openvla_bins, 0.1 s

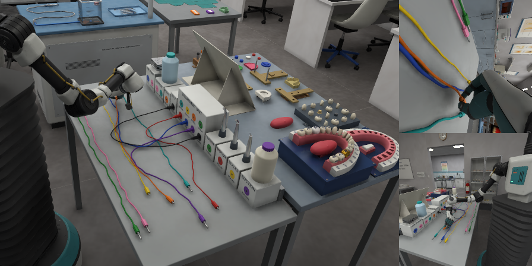R -401 -172 1930, -5 19 98, -100 -5 -4, 1, tips 15 36 124, 16 58 126, 7 44 63, -10 42 56, -22 41 51. Base. Camera 1022, 9 -82 -57

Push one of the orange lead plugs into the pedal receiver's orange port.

139 128 127 127 139 136 0 128 128 128 128 128 128 128 128 128 128 128 128 128 128 128 128 128 128
